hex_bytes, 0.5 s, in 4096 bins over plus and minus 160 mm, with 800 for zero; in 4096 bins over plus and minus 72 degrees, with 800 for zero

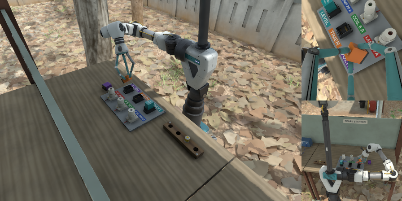R -137 654 979, 22 86 -46, -87 39 31, 30, tips 0 -12 195, 23 10 199, -25 11 199. Base. Camera 775, 0 65 76, 100 -1 0

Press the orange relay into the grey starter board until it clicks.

9485429CDB1A880A34D3B8007EE8167F38017FF80E80F7FF800800800
